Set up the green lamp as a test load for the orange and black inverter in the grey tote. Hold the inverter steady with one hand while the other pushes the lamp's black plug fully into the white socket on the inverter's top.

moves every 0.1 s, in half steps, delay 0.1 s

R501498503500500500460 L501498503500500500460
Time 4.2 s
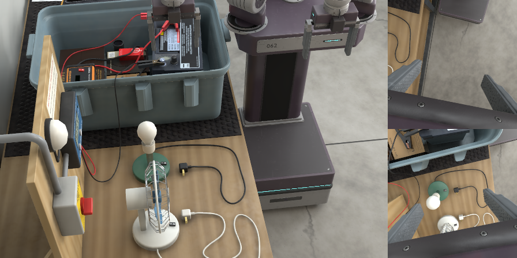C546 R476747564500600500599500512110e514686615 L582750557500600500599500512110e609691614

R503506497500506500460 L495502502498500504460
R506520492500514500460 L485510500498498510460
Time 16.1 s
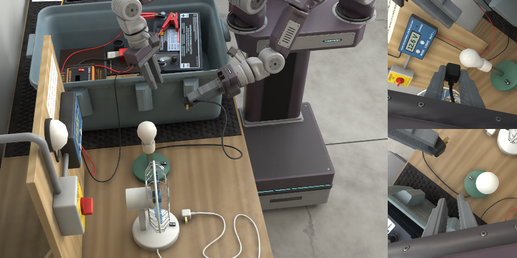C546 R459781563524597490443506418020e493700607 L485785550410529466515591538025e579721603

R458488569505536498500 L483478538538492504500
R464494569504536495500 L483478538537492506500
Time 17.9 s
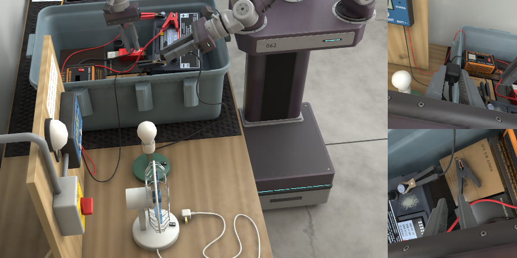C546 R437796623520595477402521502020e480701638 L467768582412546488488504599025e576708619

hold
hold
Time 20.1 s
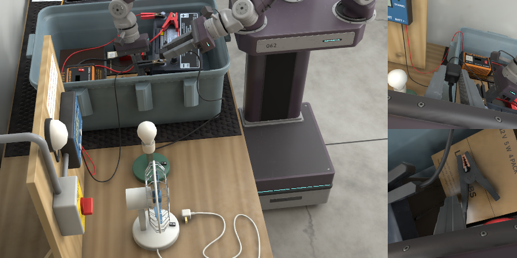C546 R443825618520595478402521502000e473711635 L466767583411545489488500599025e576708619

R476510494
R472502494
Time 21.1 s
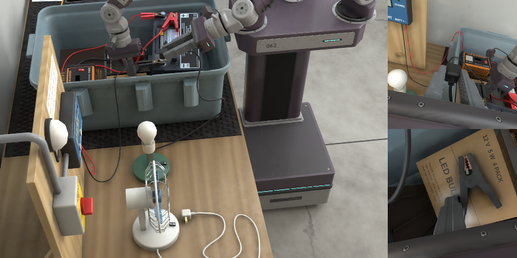C546 R436827616520595478402521502000e469718634 L466768582411545489488500599025e576708619

R492440514500498504500
R478432514500496509500
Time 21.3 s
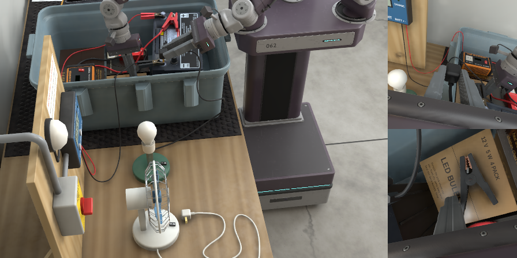C546 R435822617519596478402520502000e470715635 L466768582411545489488500599025e576708619

R456432511500494515500
R434440505499492522540
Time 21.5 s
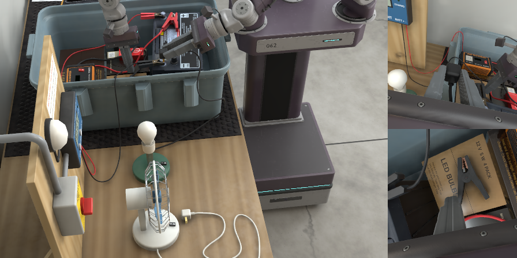C546 R432814619516596478401516500000e472711636 L466767583411545489488500599025e576708619

R420456497497490525540
R412472486498490530540
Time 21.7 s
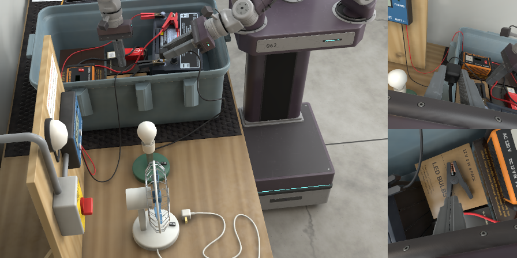C546 R424808619508597478400508497014e474709636 L466767583411545489488500599025e576708619

R408486480498490530540
R408494476498492528540
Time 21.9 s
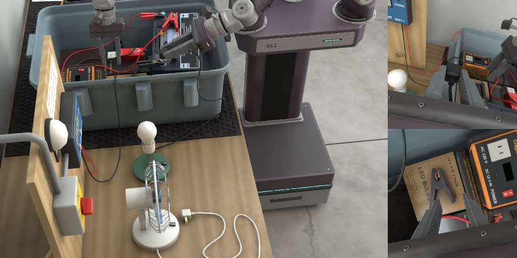C546 R415806618499597477400498493054e473710636 L466768583411545489488500599025e576708619

R411502478499494522540
R415508479497494516530
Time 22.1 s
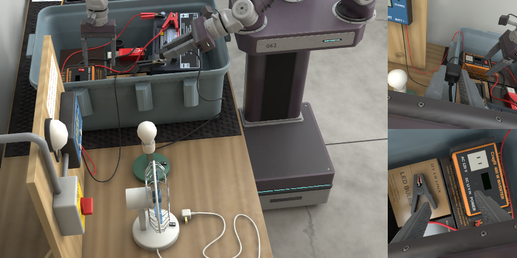C546 R405806615492597477401489490094e471714635 L466767583411545489488500599025e576708619

R432510485498496510500
R453510492499500506500
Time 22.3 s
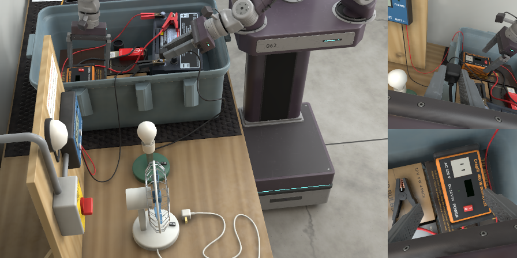C546 R396807614488596476402485488110e467721634 L466767582411545489488500599025e576708619

R477506496
hold
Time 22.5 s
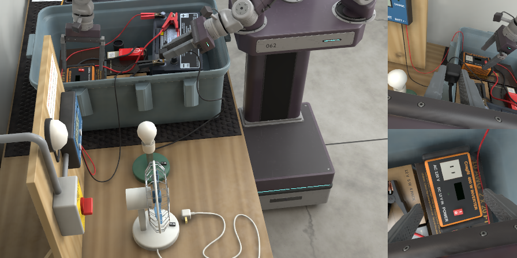C546 R392808613487596476402484489110e464728634 L466768582411545489488500599025e576708619

R501498498499500502500
hold
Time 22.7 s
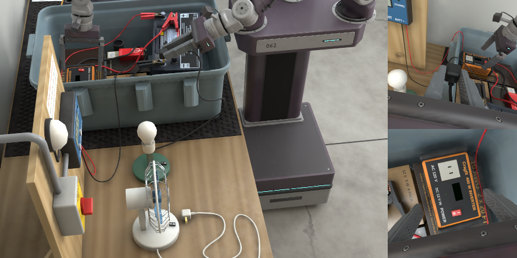C546 R392808613486596476402483489110e464729633 L466767582411545489488500599025e576708619

hold
R501508498
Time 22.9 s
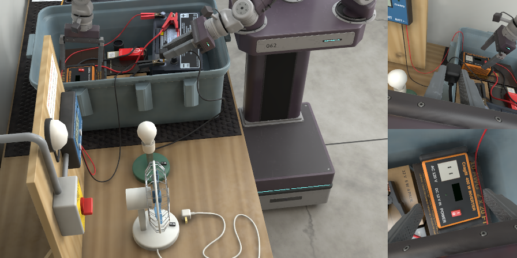C546 R392808613486596475402483489110e464729633 L466767583411545489488500599025e576708619

R500518496499498502500
R498528490
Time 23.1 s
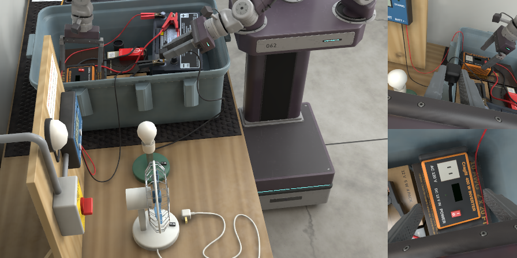C546 R391809613486596475402483489110e464730633 L466767583411545489488500599025e576708619

R496532489501498503500
R496534489501500503500
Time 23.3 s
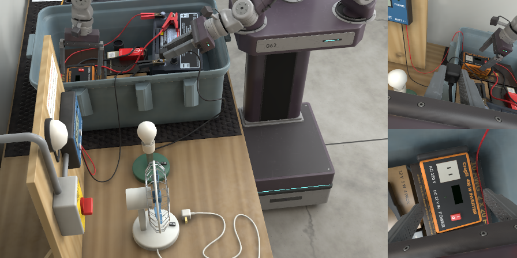C546 R391813611486596475402482488110e463732633 L466767583411545489488500599025e576708619

R496534489
R499534488
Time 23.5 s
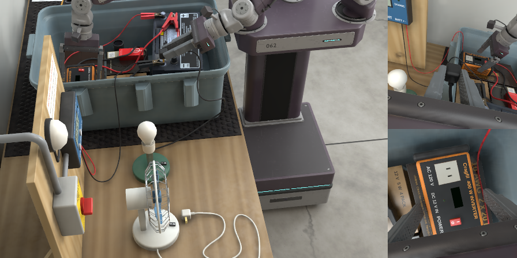C546 R390817611485596476403481488110e463734632 L466767582411545489488500599025e576708619

R498530490
R499524493
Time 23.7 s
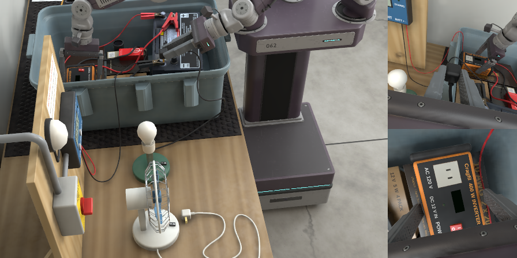C546 R390820609485596475403481488110e462737632 L466767582411545489488500599025e576708619

R500516496
hold
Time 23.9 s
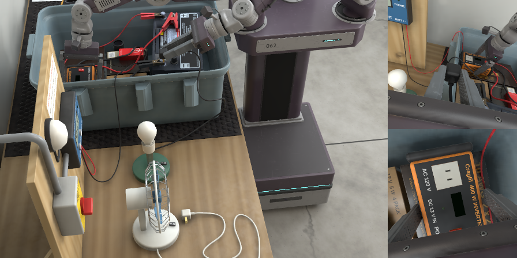C546 R389823609485596476403481488110e461740631 L466767582411545489488500599025e576708619

R502500501
hold
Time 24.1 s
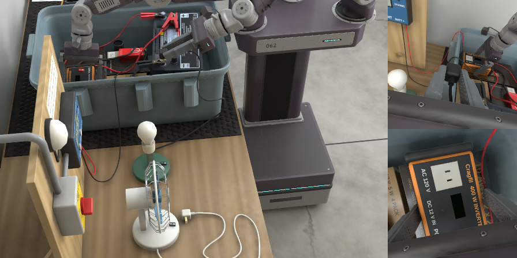C546 R389823608485596475403481488110e461742631 L466767582411545489488500599025e576708619

R504498502500500500460
R504498500500500500460
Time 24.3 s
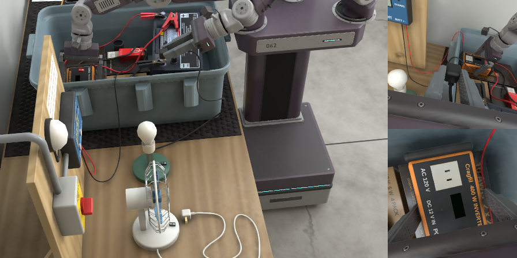C546 R389824609485596475403481488110e461742631 L466767582411545489488500599025e576708619

R503496499499500502460
R503496499499500502490
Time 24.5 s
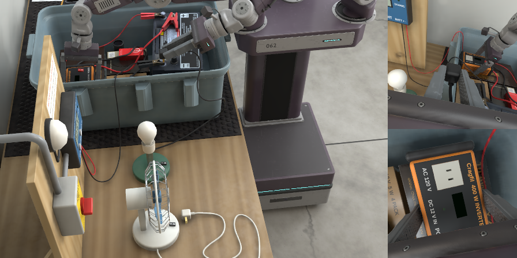C546 R389824609485596475403482488102e461742631 L466767582411545489488500599025e576708619

R503496499499500502490
R503496499499500502490
hold
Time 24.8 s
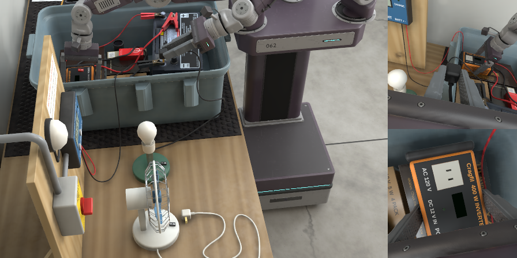C546 R389824609485596475403481488102e461742631 L466768583411545489488500599025e576708619

hold
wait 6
R506480501
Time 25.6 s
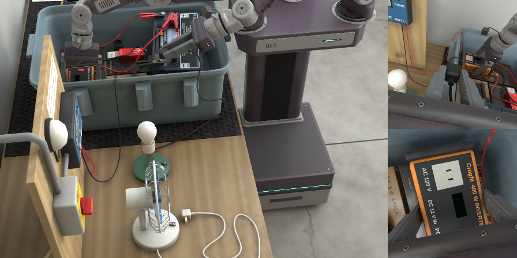C546 R389824609485596475403481488102e461742631 L466767582411545489488500599025e576708619

R511462500
R514442502500500500500
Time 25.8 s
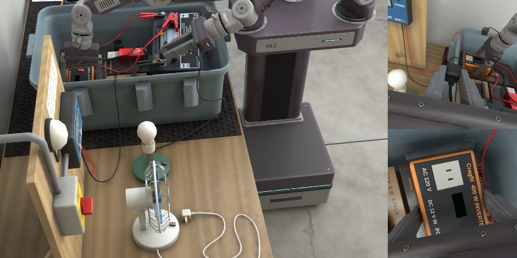C546 R389823609485596475403481488102e461740631 L466768582412545489488500599025e576708619

R519432502
R524416500499500497500
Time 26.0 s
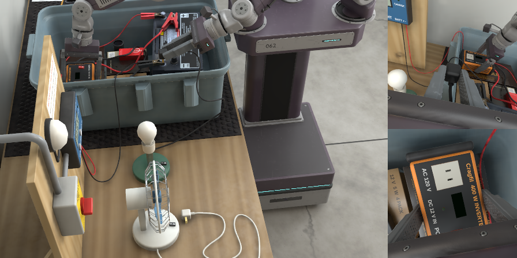C546 R390818609485596475403481488101e463735631 L466768582412545489488500599025e576708619

R529408498500500496500
R536402499501500494490
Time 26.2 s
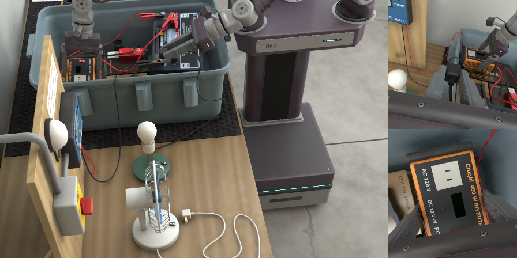C546 R392811609485596475402482488099e464729631 L466767582411545489488500599025e576708619

R541404497501500494490
R546406495501500494490
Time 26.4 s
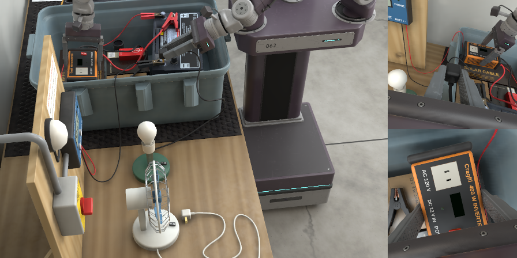C546 R395801608487596476402484487096e467722631 L466768582411545489488500599025e576708619

R554414492501500494490
R566430490501500494490
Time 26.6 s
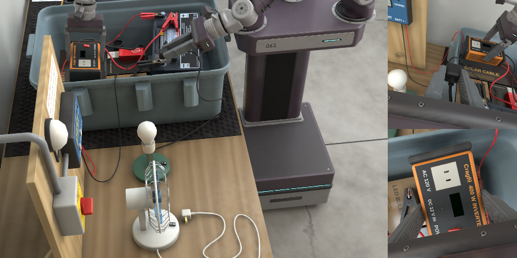C546 R399792608489596476402486487096e470715631 L466768582411545489488500599025e576708619

R576448486501498494500
R589466483501500494500
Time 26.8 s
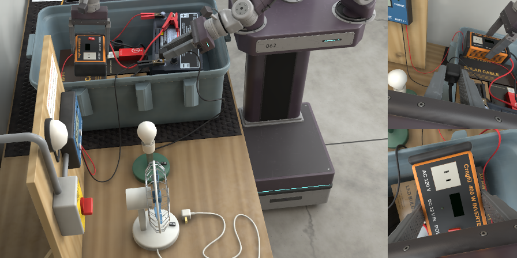C546 R405785607491597476402487487096e475708631 L466768582412545489488500599025e576708619

R597478480501500494500
R602488478499500493500
